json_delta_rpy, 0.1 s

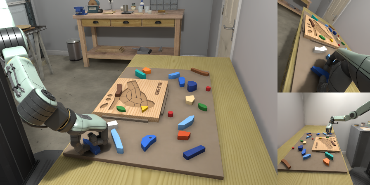R 549 -411 19, 3 2 -100, 69 72 4, 7, tips 23 36 128, 24 73 131, 8 53 79, -14 49 71. Base. Camera 747 -948 509, -7 88 -47, 100 6 -4

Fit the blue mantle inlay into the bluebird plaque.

{"arm": {"position": {"x": -0.3, "y": 0.5, "z": 3.9}, "grip": 0.00, "ring": {"ring_x": 0.0, "ring_y": 0.4, "ring_z": -0.9}}}
